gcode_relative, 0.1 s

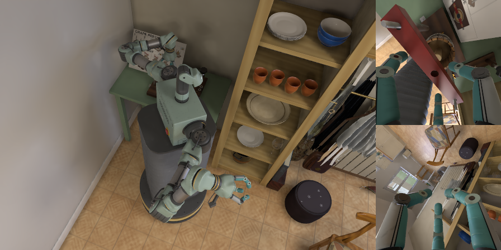R 85 -540 622, 78 -27 -56, 26 96 -11, 30, tips 0 -23 147, 20 11 147, -20 11 147. L 136 527 247, -4 -4 -100, 67 74 -6, 105, tips 0 32 147, 65 -37 147, -64 -38 147. Base. Camera -333 -817 1713, 24 49 -84, 93 -36 6

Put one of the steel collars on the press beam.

T1 G91 G1 X0.0 Y0.0 Z0.0 A0.0 B0.0 C0.0 S30.2
T2 G91 G1 X-0.3 Y0.2 Z2.4 A0.0 B0.0 C0.0 S104.7
